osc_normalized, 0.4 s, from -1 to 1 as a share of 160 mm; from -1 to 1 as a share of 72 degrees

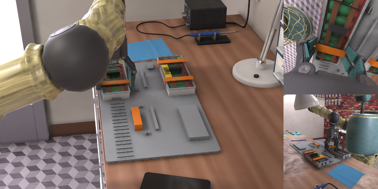R 599 178 41, 1 -1 -100, 100 7 1, 85. Camera 618 -1033 713, 4 86 -51, 100 -6 -2

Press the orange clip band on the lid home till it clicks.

[0.001, -0.002, 0.005, 0.002, -0.001, 0.000, -0.79]
